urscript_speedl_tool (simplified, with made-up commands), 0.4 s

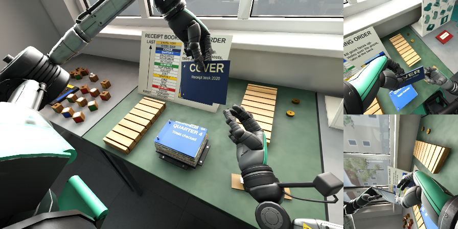R 114 285 280, -51 -44 74, 63 40 67, 19, tips 15 30 124, 24 64 125, 7 64 125, -10 40 66, -21 39 59. L 57 206 385, 10 80 -59, -64 -40 -66, 0, tips 15 -41 124, 23 -53 125, 6 -54 124, -10 -43 56, -22 -42 51. Base. Head 38 36. Camera 1239, -8 70 71, 99 12 0

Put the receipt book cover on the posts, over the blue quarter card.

right: speedl(in_tool([0.007, -0.005, 0.065, -0.11, -0.01, -0.01]), a=5)
right: rq_move(212)
right: set_thumb([0.002, -0.001, 0.000])
right: set_index([0.000, 0.004, 0.000])
right: set_middle([0.000, -0.003, 0.000])
right: set_ring([0.000, 0.000, 0.003])
right: set_little([0.000, 0.000, 0.004])
left: speedl(in_tool([0.000, 0.000, 0.000, 0.00, 0.00, 0.00]), a=5)
left: rq_move(255)
left: set_thumb([0.000, 0.000, 0.000])
left: set_index([0.000, 0.000, 0.000])
left: set_middle([0.000, 0.000, 0.000])
left: set_ring([0.000, 0.000, 0.000])
left: set_little([0.000, 0.000, 0.000])
set_base([0.000, 0.000, 0.000])
set_head([0.00, 0.00])
